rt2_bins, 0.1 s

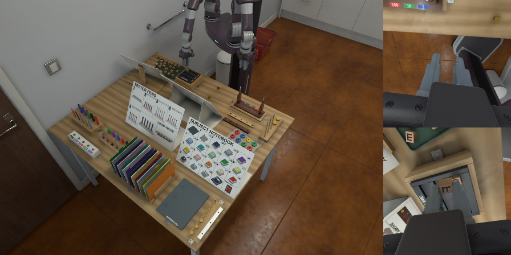R 406 70 124, 11 5 -99, -94 -30 -13, 19. L 138 431 269, -1 0 -100, 35 -94 -1, 23. Base. Camera 1013 1646 1420, -24 -59 -77, -91 41 -3

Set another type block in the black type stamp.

0 125 132 124 129 126 133 219 128 128 128 128 128 128 192 128 128 128
